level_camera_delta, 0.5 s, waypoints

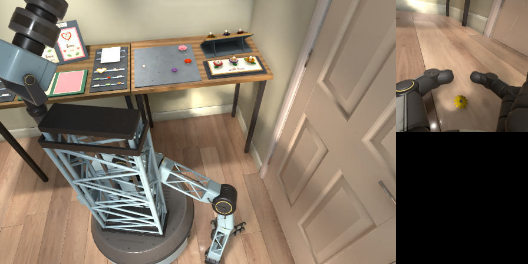R 183 1646 664, 34 23 91, 94 -10 -32, 30, tips 0 -28 158, 30 125 157, 0 25 160, -30 122 159. Camera 1691, 0 75 66, 100 0 0

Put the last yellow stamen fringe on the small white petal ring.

R507497478439501521499t500500500i500500500m500499500r500503497
